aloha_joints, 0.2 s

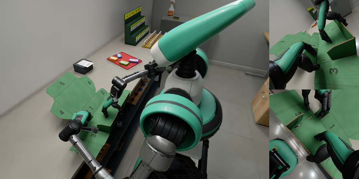R joints 57 29 -69 118 46 -94 56, 363 2 886, -32 -10 -94, 88 33 -34, 82, tips 18 6 124, 21 104 125, 4 102 125, -12 107 121, -28 104 102. L joints 16 34 -11 108 79 -69 -49, 464 129 898, 14 -31 -94, -35 87 -35, 44, tips 15 -17 124, 21 -76 126, 4 -76 125, -10 -38 58, -21 -37 55. Torso joints 274. Base. Camera 27 545 1594, 28 -72 -63, -92 -39 3
[0.282, 0.591, -0.190, 1.886, 1.377, -1.206, -0.854, 0.46, 0.015, -0.017, 0.124, 0.021, -0.076, 0.126, 0.004, -0.076, 0.125, -0.010, -0.038, 0.058, -0.021, -0.037, 0.055, 0.994, 0.503, -1.209, 2.057, 0.803, -1.647, 0.984, 0.86, 0.018, 0.006, 0.124, 0.021, 0.104, 0.125, 0.004, 0.102, 0.125, -0.012, 0.107, 0.121, -0.028, 0.104, 0.102, 0.274, 0.000, 0.000, 0.000]

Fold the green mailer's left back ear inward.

[0.264, 0.622, -0.147, 1.884, 1.433, -1.234, -0.895, 0.46, 0.015, -0.017, 0.125, 0.021, -0.076, 0.126, 0.004, -0.077, 0.126, -0.010, -0.037, 0.059, -0.021, -0.037, 0.055, 0.988, 0.495, -1.211, 2.020, 0.828, -1.643, 0.964, 0.93, 0.018, 0.007, 0.124, 0.021, 0.107, 0.124, 0.004, 0.118, 0.123, -0.012, 0.107, 0.121, -0.028, 0.104, 0.102, 0.273, 0.000, 0.000, 0.000]
